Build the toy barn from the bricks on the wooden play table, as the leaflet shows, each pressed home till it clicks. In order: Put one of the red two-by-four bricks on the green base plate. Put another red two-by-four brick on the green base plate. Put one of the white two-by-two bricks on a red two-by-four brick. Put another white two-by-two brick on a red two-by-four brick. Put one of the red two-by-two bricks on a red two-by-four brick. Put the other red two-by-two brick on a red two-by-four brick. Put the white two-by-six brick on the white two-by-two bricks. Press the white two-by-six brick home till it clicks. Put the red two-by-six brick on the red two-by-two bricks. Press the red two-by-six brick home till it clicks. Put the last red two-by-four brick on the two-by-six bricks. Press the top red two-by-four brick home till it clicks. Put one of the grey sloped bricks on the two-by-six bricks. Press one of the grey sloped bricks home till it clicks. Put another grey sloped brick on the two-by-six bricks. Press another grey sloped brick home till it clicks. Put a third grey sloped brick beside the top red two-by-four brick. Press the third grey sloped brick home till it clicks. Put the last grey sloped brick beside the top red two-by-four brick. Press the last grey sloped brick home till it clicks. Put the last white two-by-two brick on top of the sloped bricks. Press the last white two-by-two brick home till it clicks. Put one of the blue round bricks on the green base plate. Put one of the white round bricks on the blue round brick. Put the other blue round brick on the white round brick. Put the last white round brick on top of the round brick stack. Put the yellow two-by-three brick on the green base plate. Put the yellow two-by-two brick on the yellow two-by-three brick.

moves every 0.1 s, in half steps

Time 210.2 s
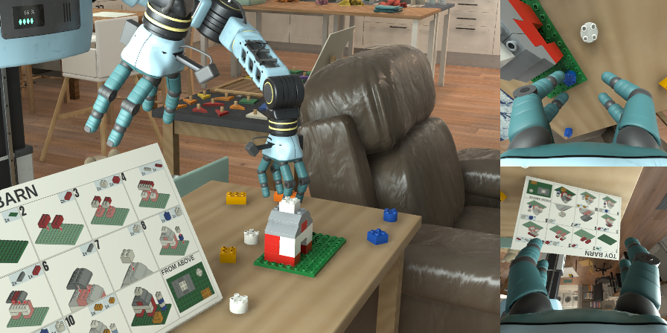C517 R467557497464592517459500409112t519434631i519566631m481566631r481434631e411502504 L518627623501600500442501582050t518533631i519466632m481468631r481532631e484544684

L363460528
L391470521e482472549
L421480515
L456490508
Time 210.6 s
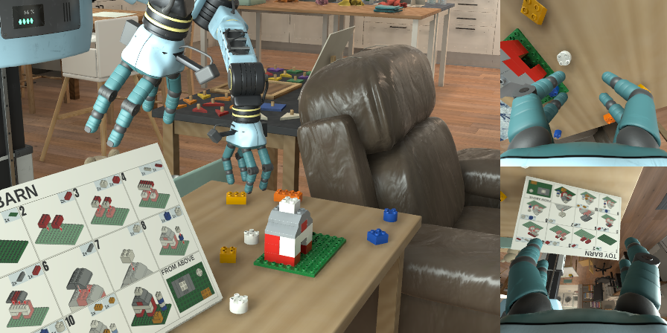C517 R467558497464592517459500409112t519434631i519566631m481566631r481434631e411502504 L501623626501600500442501582050t518533631i519467631m481467631r481533631e480539694

hold
L492498502
hold
hold
hold
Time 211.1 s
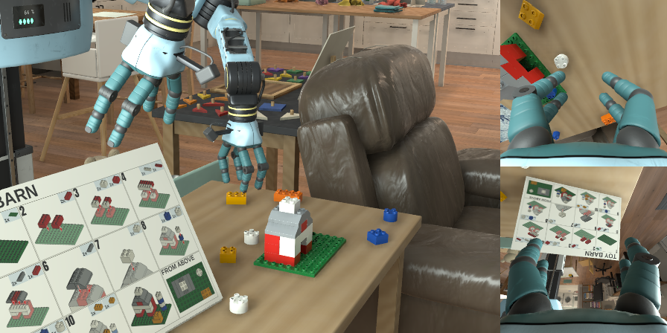C517 R467558497464592517459500409112t519434631i519566631m481566631r481434631e411502504 L500622626500600500442500582050t518533631i519467631m481467631r481533631e480539695

B503501500
B511503500
B522506500
B533510501
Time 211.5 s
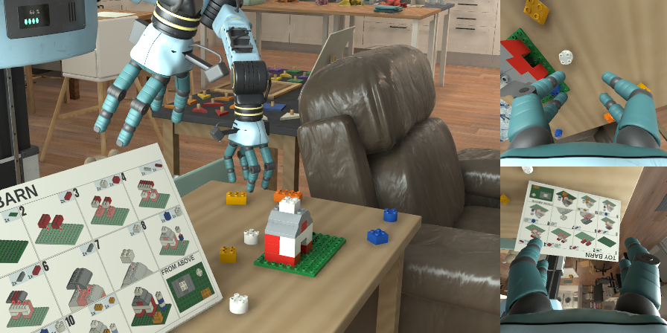C517 R472557495465592517459501409112t519434631i519566631m481566631r481434631e416503503 L505622625500600500442500582050t518533631i519467631m481467631r481533631e485539693

B542512501
B547513501
B547513500
B544513500
